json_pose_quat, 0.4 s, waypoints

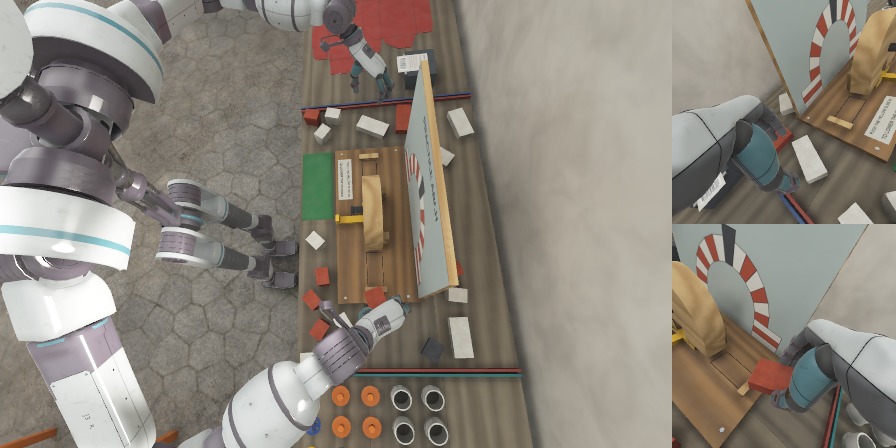R 578 -302 157, -6 19 -98, 96 30 0, 49, tips 21 22 153, 30 91 155, 6 91 155. L 582 414 150, -7 -14 -99, -87 49 -1, 74, tips 21 -11 153, 30 -105 155, 6 -105 154. Base. Camera 557 -330 1024, -10 30 -95, 99 -2 -11
{"right": {"position": [0.578, -0.302, 0.157], "rotation": [0.081, -0.590, -0.801, -0.060], "gripper": 0.049, "thumb": [0.021, 0.022, 0.153], "index": [0.030, 0.091, 0.155], "middle": [0.006, 0.091, 0.155]}, "left": {"position": [0.582, 0.414, 0.150], "rotation": [0.064, 0.505, -0.860, 0.041], "gripper": 0.074, "thumb": [0.021, -0.011, 0.153], "index": [0.030, -0.105, 0.155], "middle": [0.006, -0.105, 0.154]}, "base": [0.000, 0.000, 0.000]}

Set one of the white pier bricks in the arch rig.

{"right": {"position": [0.578, -0.303, 0.158], "gripper": 0.034, "thumb": [0.022, 0.041, 0.150], "index": [0.030, 0.079, 0.152], "middle": [0.006, 0.085, 0.153]}, "left": {"position": [0.589, 0.399, 0.128], "rotation": [0.013, 0.266, -0.964, 0.008], "index": [0.030, -0.104, 0.155]}}
